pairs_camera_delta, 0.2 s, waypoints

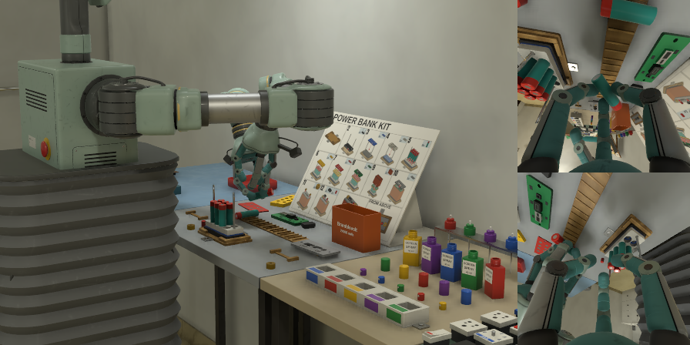R -18 18 2087, -24 86 44, -81 8 -59, 26, tips 0 -21 147, 18 11 146, -18 10 146. L -1 52 2184, 23 96 -18, 37 8 92, 20, tips 0 21 147, 13 -9 146, -14 -8 146. Base. Camera 577, -1 -98 -20

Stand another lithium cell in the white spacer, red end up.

R: position x=+34 y=-19 z=+3 rotation rx=+8.1 ry=+16.3 rz=+17.5 grip=+1 thumb thumb_x=+0 thumb_y=+0 thumb_z=+0 index index_x=+0 index_y=+0 index_z=+0 middle middle_x=-1 middle_y=+0 middle_z=+0 | L: position x=+6 y=-17 z=-21 rotation rx=-3.3 ry=+21.7 rz=-11.3 grip=-15 thumb thumb_x=+0 thumb_y=-9 thumb_z=-3 index index_x=-2 index_y=+5 index_z=-2 middle middle_x=+2 middle_y=+6 middle_z=-2 | base forward=+0 left=+0 turn_left=+0.0
